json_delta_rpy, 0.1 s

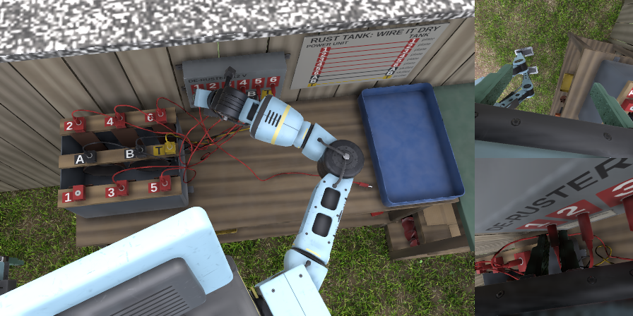R 659 -301 1024, 63 21 -75, -32 -81 -49, 15. L 356 317 1100, 0 -1 -100, 93 -36 0, 110. Base. Camera 123 -150 2075, 28 -15 -95, -45 -89 1

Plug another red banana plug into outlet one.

{"right": {"grip": 0.23}}
